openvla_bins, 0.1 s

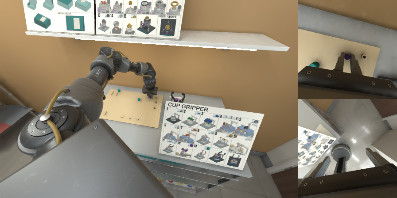R 538 143 230, 0 72 69, 72 48 -50, 110. L 14 -19 903, 5 49 87, 98 13 -13, 18. Base. Head 44 44. Camera 638, 0 -72 -70

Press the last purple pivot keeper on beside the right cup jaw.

128 128 128 128 128 128 255 128 128 128 128 128 128 0 128 128 128 128 128
